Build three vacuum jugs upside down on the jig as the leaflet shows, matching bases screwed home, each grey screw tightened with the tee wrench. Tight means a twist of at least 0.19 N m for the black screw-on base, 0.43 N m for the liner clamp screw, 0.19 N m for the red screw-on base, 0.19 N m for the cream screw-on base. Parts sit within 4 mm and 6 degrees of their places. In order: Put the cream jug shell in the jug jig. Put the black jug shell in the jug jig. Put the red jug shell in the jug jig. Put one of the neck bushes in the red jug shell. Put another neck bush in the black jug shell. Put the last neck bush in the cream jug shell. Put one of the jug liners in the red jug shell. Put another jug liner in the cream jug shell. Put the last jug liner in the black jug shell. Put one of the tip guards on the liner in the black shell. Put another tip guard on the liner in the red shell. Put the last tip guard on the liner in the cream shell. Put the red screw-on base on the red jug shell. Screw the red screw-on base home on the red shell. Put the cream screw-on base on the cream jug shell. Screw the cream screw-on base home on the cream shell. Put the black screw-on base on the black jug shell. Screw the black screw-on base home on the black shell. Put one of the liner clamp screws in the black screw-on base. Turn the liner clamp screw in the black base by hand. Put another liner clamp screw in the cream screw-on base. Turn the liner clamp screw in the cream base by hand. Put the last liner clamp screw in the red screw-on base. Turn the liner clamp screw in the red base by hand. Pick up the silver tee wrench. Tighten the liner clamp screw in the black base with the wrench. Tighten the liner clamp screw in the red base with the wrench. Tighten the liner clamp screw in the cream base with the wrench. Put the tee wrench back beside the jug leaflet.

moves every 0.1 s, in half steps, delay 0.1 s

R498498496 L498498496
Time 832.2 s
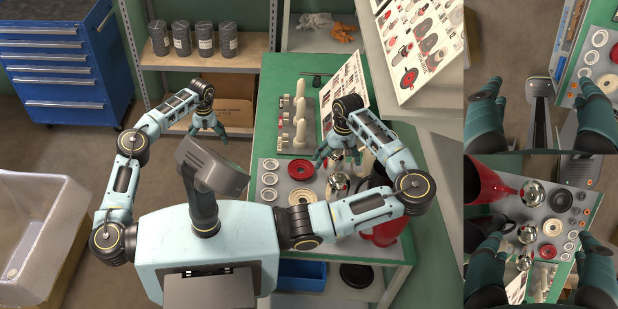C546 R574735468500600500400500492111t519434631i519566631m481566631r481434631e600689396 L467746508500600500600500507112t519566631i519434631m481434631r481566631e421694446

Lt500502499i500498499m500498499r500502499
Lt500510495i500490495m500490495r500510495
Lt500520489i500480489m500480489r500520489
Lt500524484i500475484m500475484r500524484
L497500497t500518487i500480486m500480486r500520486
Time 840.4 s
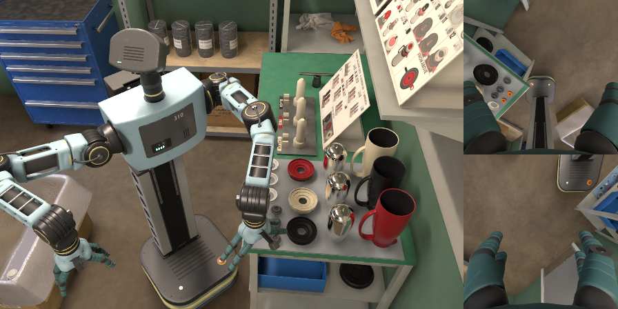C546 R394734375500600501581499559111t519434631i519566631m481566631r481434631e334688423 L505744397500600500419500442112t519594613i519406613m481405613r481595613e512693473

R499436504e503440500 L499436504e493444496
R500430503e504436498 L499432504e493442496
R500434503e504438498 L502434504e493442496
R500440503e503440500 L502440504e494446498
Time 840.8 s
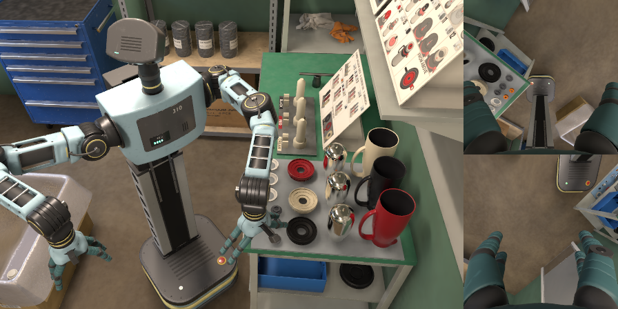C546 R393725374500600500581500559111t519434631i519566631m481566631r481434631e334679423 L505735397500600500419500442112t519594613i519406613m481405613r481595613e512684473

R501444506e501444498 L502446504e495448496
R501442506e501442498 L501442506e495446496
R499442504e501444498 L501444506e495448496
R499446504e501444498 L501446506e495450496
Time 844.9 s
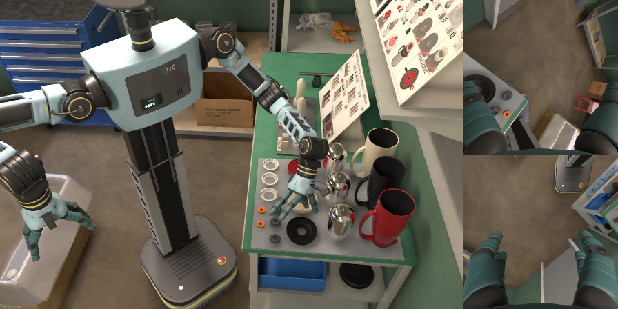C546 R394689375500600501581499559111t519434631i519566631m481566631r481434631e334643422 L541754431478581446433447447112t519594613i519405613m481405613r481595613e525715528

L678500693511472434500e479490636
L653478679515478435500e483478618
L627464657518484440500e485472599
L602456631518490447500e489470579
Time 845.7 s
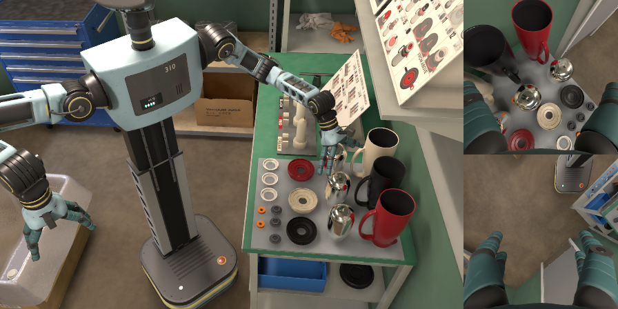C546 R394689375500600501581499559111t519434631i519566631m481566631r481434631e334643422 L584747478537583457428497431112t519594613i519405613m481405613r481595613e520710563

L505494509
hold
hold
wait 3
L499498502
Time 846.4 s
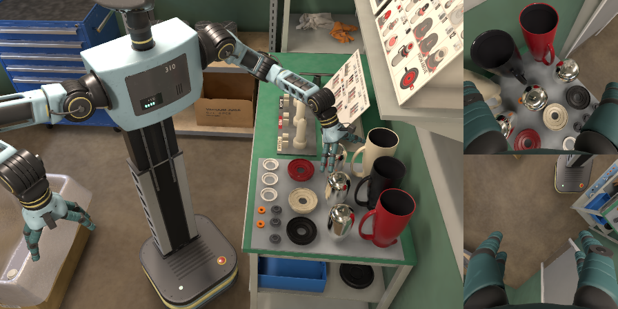C546 R394689375500600500581500559111t519434631i519566631m481566631r481434631e334643422 L585746480539582459428500431112t519594613i519405613m481405613r481595613e520709565

L497498503
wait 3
L499500502
R499508502e500508500 L499508502e500512500
R499522502e500522500 L499522502e500526500
R499534502e500534500 L499534502e500536500
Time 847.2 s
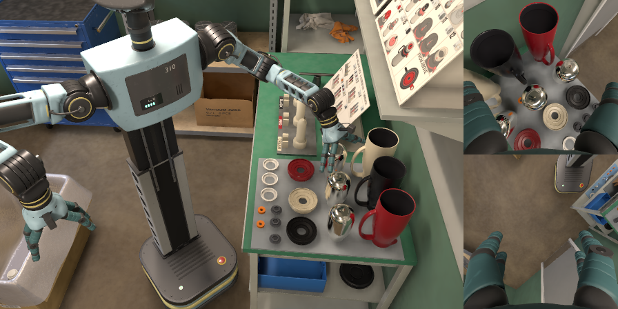C546 R394690375500600500581500559111t519434631i519566631m481566631r481434631e334643422 L585747480539582459428500431112t519594613i519405613m481405613r481595613e520710565

R499532504e500532500 L499532502e500534500
hold
hold
hold
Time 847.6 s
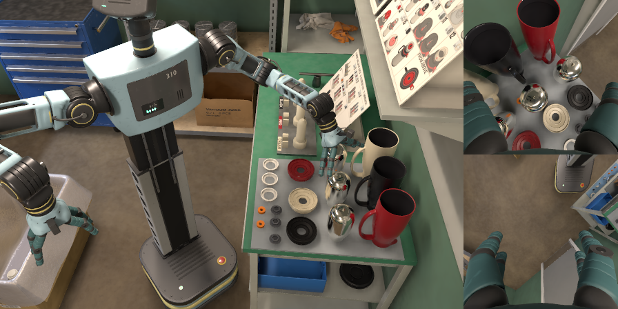C546 R394695375500600500581500559111t519434631i519566631m481566631r481434631e334648422 L585752480539582459428500431112t519594613i519405613m481405613r481595613e520715565

hold
R499500502 L510496510t500491506i500510506m500510506r500491506
L525492523t500487509i500514509m500514509r500486509
L550482544500498500500t500487508i500512507r500488507
L571474564t500488507i500512507m500512507r500489506
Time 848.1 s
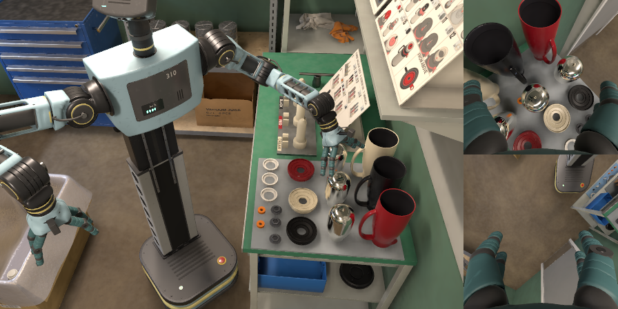C546 R394695375500600501581499559111t519434631i519566631m481566631r481434631e334648422 L586751481539582459428500431112t519587619i519413618m481413618r481588618e520714566

L592470581498496499500t500490506i500511507m500511507r500489506e518474512
L603470592498494499500t500497501i500506503m500506503r500495503e522474508
L610478599t500490504i500518507m500518507r500482507e526474500
L613486599501494498500t500498502i500503502m500503502r500497502e531472494
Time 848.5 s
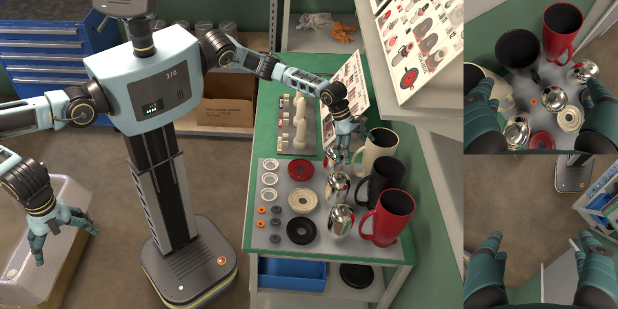C546 R394695375500600501581499559111t519434631i519566631m481566631r481434631e334648422 L600747492540582459429499430112t519574626i519425626m481425625r481576625e523710568

L613498599501494498500t500500501
L609508595501494498500t500503499i500500501m500500501r500499502
L595518586501494498500t500500501i500498499m500498499r500502500
L579526573t500499501m500499500
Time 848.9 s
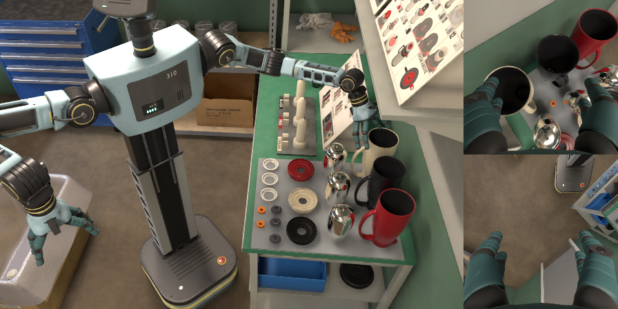C546 R394695375500600500581499559111t519434631i519566631m481566631r481434631e334648422 L618746508541582460431499428112t519573627i519430628m481429628r481571628e528705566

L556526554500496497500
L538522536
L518514520i500499500
L505508509501498498500
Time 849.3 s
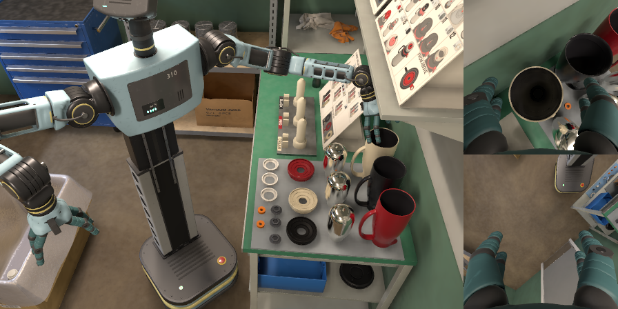C546 R394695375500600500581500559111t519434631i519566631m481566631r481434631e334648422 L629750517542582460432499427112t519572628i519428627m481428628r481572628e533703562

hold
L499500502
hold
hold
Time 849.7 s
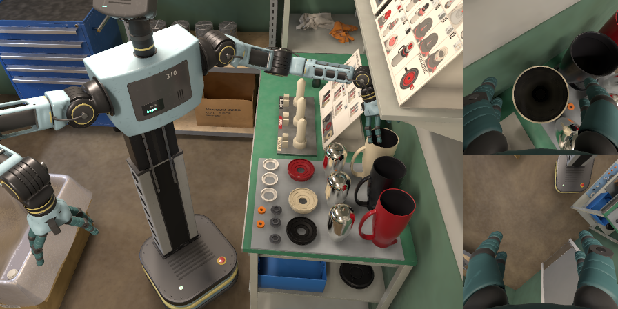C546 R394695375500600500581500559111t519434631i519566631m481566631r481434631e334648422 L630751518542582461432500426112t519572628i519428627m481428628r481572628e533703562

hold
L497512500500498500500
L498528499
L498546499500496500500
L500554500
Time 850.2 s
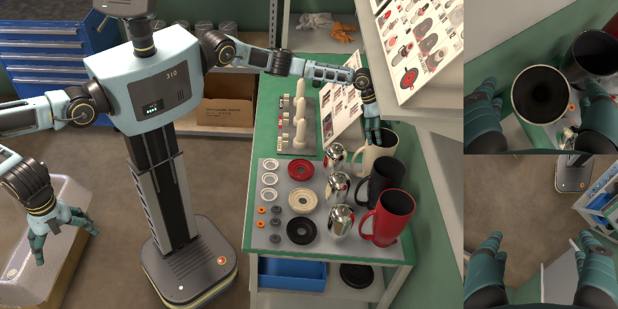C546 R394695375500600500581500559111t519434631i519566631m481566631r481434631e334648422 L630754518543582461433500426112t519572628i519428627m481428628r481572628e533703561

L499550502
L497542500t500493503i500506503m500506503r500494503
L496526502t500487503i500512503m500512503r500488503
L497512503500502500500i500512503m500512503r500488503
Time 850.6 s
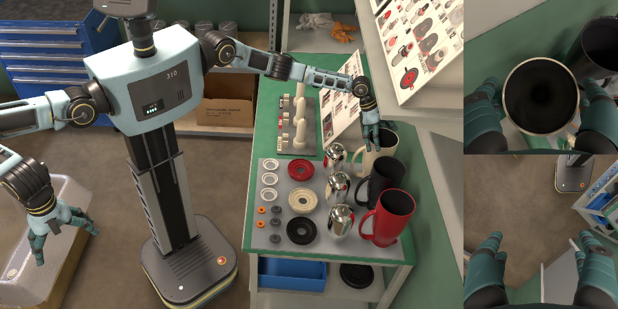C546 R394695375500600500581500559111t519434631i519566631m481566631r481434631e334648422 L630762518543582462434500425112t519568630i519430629m481431629r481570629e533705558

Lt500491500i500510501m500511501r500490501
L499500502500504500500t500501500i500502501m500503500r500494500
Lt500494502i500510503m500509502r500492502
Lt500481503i500528504m500527504r500474504
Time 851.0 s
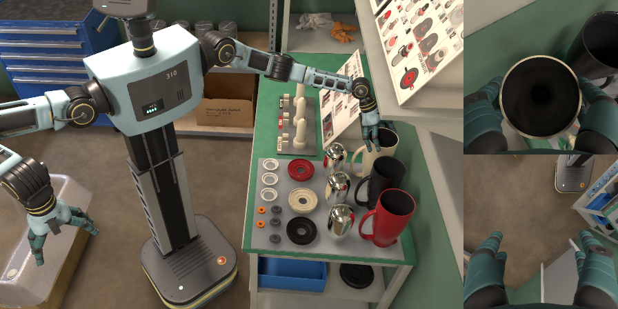C546 R394695375500600500581500559111t519434631i519566631m481566631r481434631e334648422 L630763518542582461433500426109t519562630i519437630m481438630r481561630e533706557

Lt500469503i500545502m500544502r500457502
Lt500466502i500551499m500549499r500451499
Lm500550499
hold
L499490502e497504500
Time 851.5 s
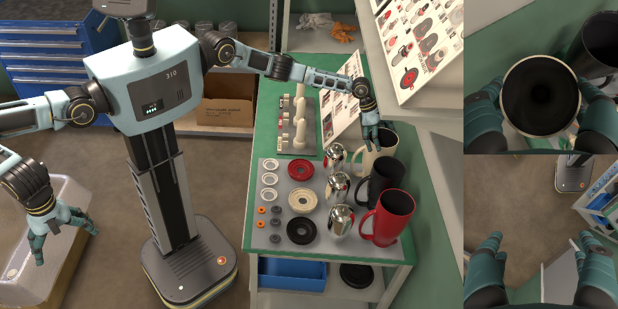C546 R394695375500600500581500559111t519434631i519566631m481566631r481434631e334648422 L630763518542582461432500426104t519559631i519439631m481440631r481558631e534705557

L499474502
L499448502
L497418503
L497392516
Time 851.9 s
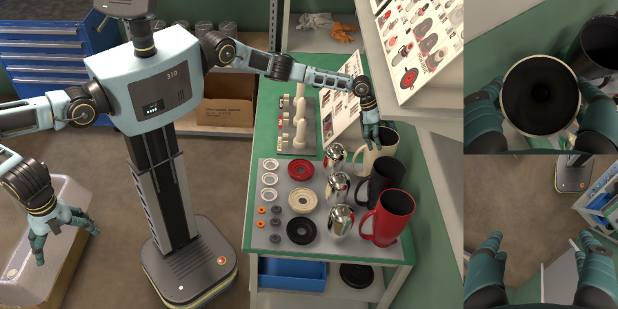C546 R394695375500600500581500559111t519434631i519566631m481566631r481434631e334648422 L631760518542582461432500426104t519559631i519439631m481440631r481558631e533705558

L498378537e502462538
L492372560e496464546
L479374579e484472551
L450386586e462494559
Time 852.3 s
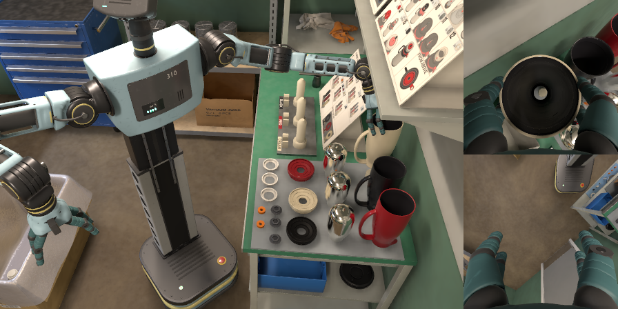C546 R394695375500600500581500559111t519434631i519566631m481566631r481434631e334648422 L631743523542582461432500426104t519559631i519439631m481440631r481558631e533700565

L414404582e435522560
L383422579e413544558
L364434577
L361434580
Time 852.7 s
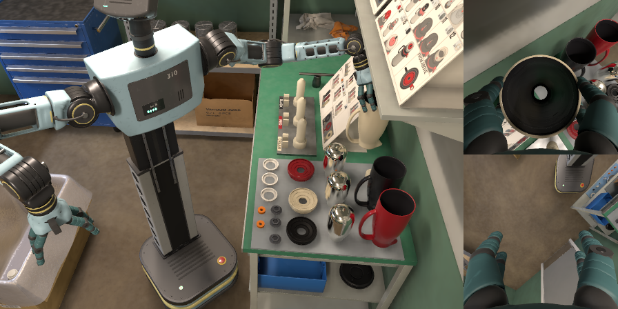C546 R394695375500600500581500559111t519434631i519566631m481566631r481434631e334648422 L620727535543581460432500426104t519559631i519439631m481440631r481558631e524702574

L369430584
L375438591
L380460598
L376488597
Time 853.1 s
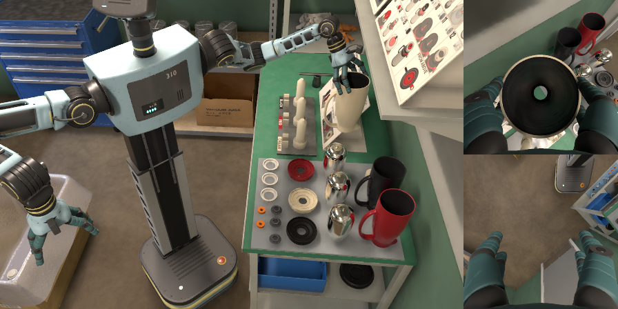C546 R394695375500600500581500559111t519434631i519566631m481566631r481434631e334648422 L599716548543581461433500426104t519559631i519439631m481440631r481558631e509709581

L366516584
L363530566e366526509
L370538551
L391532537
